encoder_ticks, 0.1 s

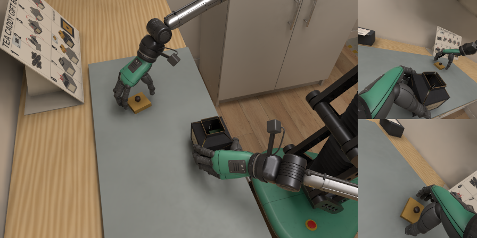R joints 70 26 -75 42 77 -41 -7, 686 -212 52, -1 0 -100, 94 35 -1, 83, tips 15 -3 125, 21 94 125, 4 95 125, -12 96 121, -28 96 107. L joints 32 41 -53 94 68 -20 45, 517 33 74, -1 -82 -57, -100 1 0, 93, tips 16 9 124, 21 -99 125, 5 -97 126, -12 -98 122, -28 -93 108. Torso joints 313. Base. Camera 712 455 742, -14 -62 -77, -97 25 -2
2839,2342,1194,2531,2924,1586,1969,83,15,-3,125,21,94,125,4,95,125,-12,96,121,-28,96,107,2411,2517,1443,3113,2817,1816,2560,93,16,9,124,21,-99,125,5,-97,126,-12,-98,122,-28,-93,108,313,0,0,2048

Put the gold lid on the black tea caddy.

2834,2330,1198,2508,2930,1593,1952,78,15,-2,125,21,93,125,4,94,125,-12,96,121,-28,96,107,2411,2516,1440,3107,2823,1814,2556,77,14,-7,127,20,-91,126,4,-88,126,-12,-97,122,-28,-93,108,313,0,0,2048
